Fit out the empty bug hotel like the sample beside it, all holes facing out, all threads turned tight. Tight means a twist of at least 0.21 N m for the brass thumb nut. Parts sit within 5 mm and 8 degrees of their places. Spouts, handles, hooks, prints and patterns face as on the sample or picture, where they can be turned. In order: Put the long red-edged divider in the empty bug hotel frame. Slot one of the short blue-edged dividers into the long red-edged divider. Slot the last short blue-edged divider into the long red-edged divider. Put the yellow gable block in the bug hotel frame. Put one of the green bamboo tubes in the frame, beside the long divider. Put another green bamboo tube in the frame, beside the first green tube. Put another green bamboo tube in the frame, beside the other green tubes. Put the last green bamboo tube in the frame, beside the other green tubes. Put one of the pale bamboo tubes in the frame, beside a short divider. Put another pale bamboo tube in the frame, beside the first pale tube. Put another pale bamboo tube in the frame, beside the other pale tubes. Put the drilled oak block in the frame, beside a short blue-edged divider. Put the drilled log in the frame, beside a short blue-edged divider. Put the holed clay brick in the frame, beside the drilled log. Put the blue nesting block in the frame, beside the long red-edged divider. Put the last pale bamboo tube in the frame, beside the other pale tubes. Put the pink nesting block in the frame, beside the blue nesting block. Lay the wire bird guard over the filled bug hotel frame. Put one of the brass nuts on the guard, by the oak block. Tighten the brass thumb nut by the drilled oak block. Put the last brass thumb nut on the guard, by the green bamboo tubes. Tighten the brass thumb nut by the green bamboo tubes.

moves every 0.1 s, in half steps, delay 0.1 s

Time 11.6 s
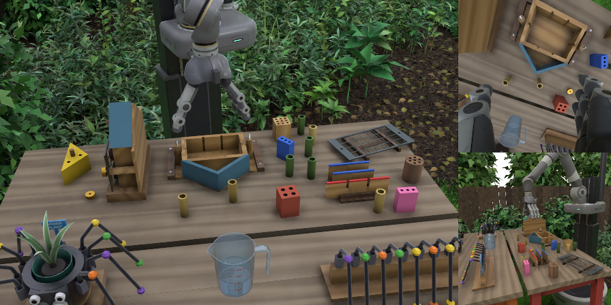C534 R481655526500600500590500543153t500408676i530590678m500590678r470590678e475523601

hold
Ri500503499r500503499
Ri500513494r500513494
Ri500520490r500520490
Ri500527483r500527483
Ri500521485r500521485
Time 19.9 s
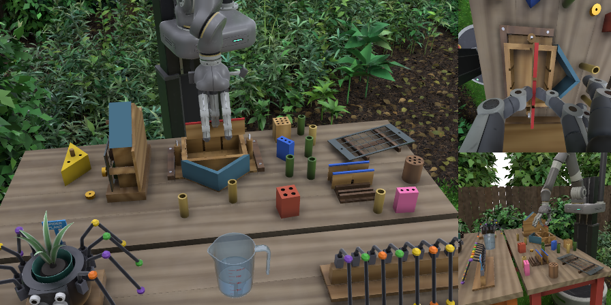C534 R481679560501600493510493401000t500486675i530596676m500509678r470596676e486521608

R491534504
R496524501
hold
hold
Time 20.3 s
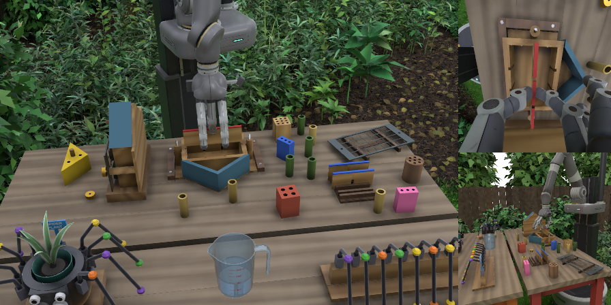C534 R480684560501600493510493401000t500486675i530596676m500509678r470596676e486524602

hold
hold
R500502500
R501506502499500506500
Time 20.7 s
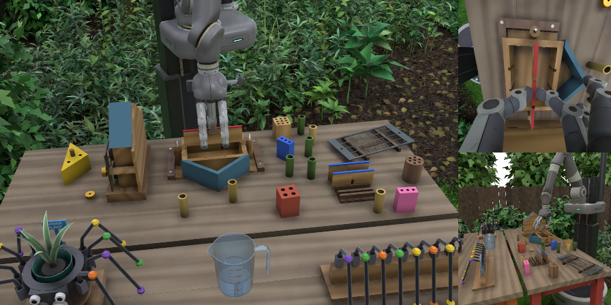C534 R480684560501600493510493401000t500486675i530596676m500509678r470596676e486524602

R503508501498500508500
R504508499
R500510500
R500510500
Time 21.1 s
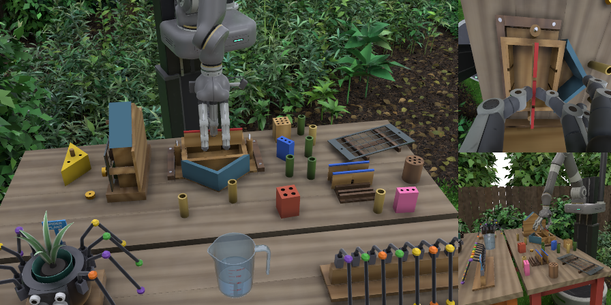C534 R480686560497600492510493401000t500486675i530596676m500509678r470596676e489525601

R503508501
R503508501499500498500
R498510501499500496500
R496510501
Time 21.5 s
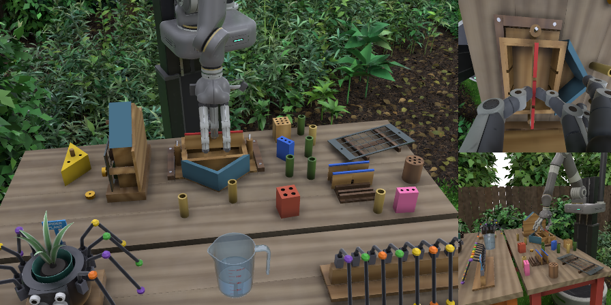C534 R480688560499600492510492401000t500486675i530596676m500509678r470596676e487526599

R496510498501498497500
R499510498499500496500
R498510501
R497510502501500497500
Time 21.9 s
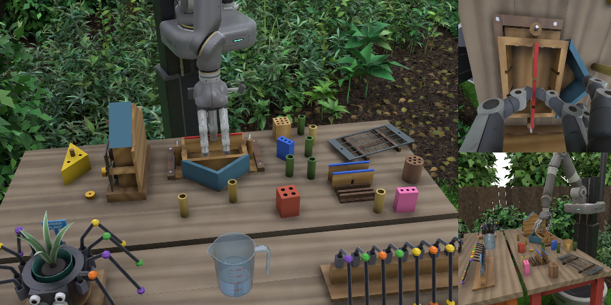C534 R480691560501600492510492401000t500486675i530596676m500509678r470596676e483528595

R500510500
R502510499
R500510500
R500510500
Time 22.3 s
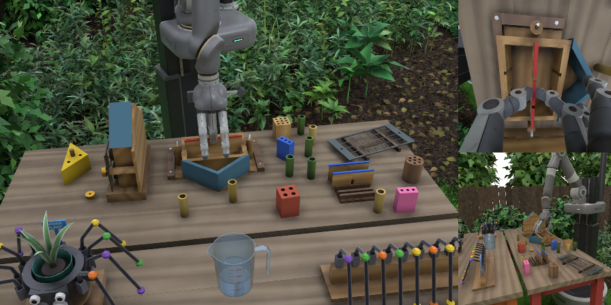C534 R480693560502600492510492401000t500486675i530596676m500509678r470596676e481529592

R500512500497500499500
R498512501496500501500
R498510501494500499500
R501510502494500499500
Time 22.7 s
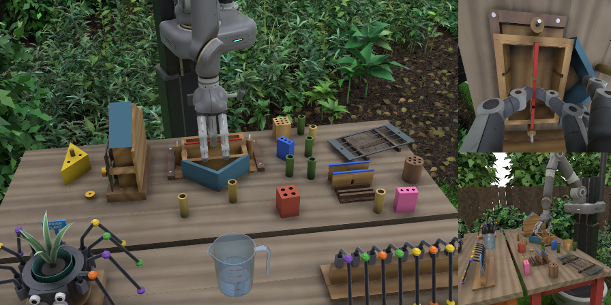C534 R480696560502599490510490401000t500486675i530596676m500509678r470596676e477531589

R498510501494500499500
R498512501494500499500
R498512501496500501500
R500510500496500501500
